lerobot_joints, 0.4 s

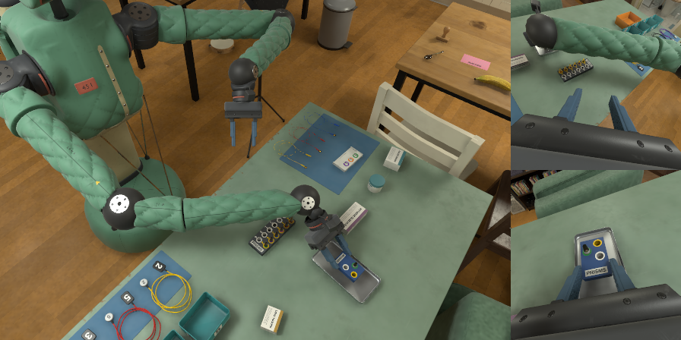R joints 76 1 -79 55 -154 63 66, 1103 159 43, 78 -3 -62, -3 -100 0, 49. L joints 73 62 -63 131 -108 59 25, 689 170 216, 53 -53 -67, -70 -71 0, 50. Torso joints 558. Camera 1232 -352 1064, -42 44 -79, 72 70 1
{"right_j1.pos": 76.3, "right_j2.pos": 0.8, "right_j3.pos": -78.7, "right_j4.pos": 54.8, "right_j5.pos": -153.6, "right_j6.pos": 63.3, "right_j7.pos": 65.7, "right_grip.pos": 45, "left_j1.pos": 72.6, "left_j2.pos": 62.2, "left_j3.pos": -62.7, "left_j4.pos": 131.0, "left_j5.pos": -108.1, "left_j6.pos": 59.5, "left_j7.pos": 25.1, "left_grip.pos": 45, "t1.pos": 557.5}

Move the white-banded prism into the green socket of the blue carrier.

{"right_j1.pos": 76.2, "right_j2.pos": 1.1, "right_j3.pos": -78.7, "right_j4.pos": 55.3, "right_j5.pos": -153.7, "right_j6.pos": 63.4, "right_j7.pos": 65.8, "right_grip.pos": 36, "left_j1.pos": 72.5, "left_j2.pos": 62.0, "left_j3.pos": -62.7, "left_j4.pos": 130.9, "left_j5.pos": -108.2, "left_j6.pos": 59.6, "left_j7.pos": 25.2, "left_grip.pos": 45, "t1.pos": 557.6}
